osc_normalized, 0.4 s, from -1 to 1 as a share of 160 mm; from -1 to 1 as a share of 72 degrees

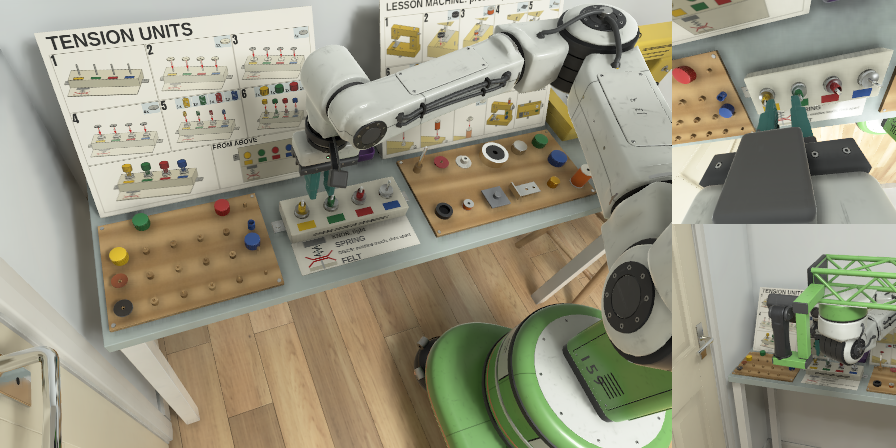R 533 -400 83, 0 0 -100, -100 -5 0, 21. Base. Camera 722 42 704, -26 -49 -83, -95 30 12

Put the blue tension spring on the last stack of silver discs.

[0.536, 0.009, -0.059, 0.000, 0.000, 0.000, 0.55, 0.000, 0.000, 0.000]
